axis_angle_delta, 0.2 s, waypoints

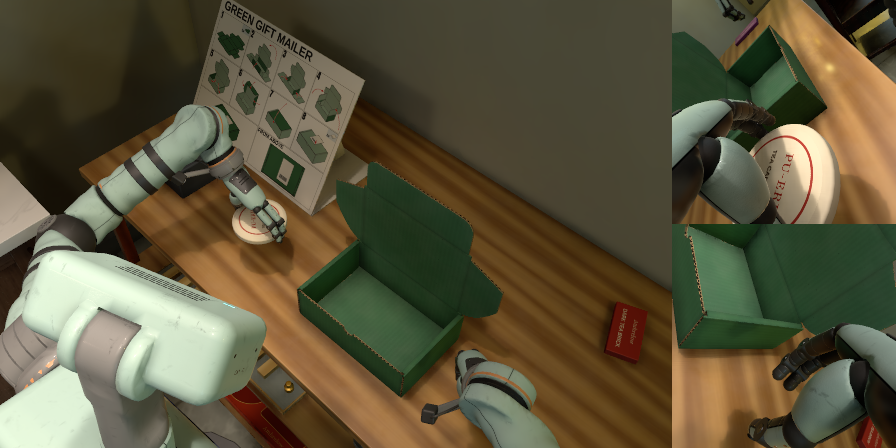R 454 -143 941, 1 0 -100, 80 60 0, 36, tips 12 15 105, 18 64 105, 4 64 105. L 479 331 935, 0 -2 -100, -12 99 -2, 81, tips -5 12 99, 18 -101 97, 4 -94 103. Base. Camera -9 -312 1865, 48 44 -76, 66 -75 -1

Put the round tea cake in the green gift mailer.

right position: 0.0 0.0 0.0; rotation: 0.92 -0.37 0.15 0.1; gripper: 3.7; thumb: 0.0 0.0 -0.1; index: 0.0 0.0 0.0; middle: 0.0 0.0 0.0
left position: 0.9 -6.4 0.1; rotation: -0.96 -0.29 0.05 0.6; thumb: 0.0 -1.7 0.4; index: 0.0 0.0 0.0; middle: 0.0 1.6 0.2
base: 0.0 0.0 0.0
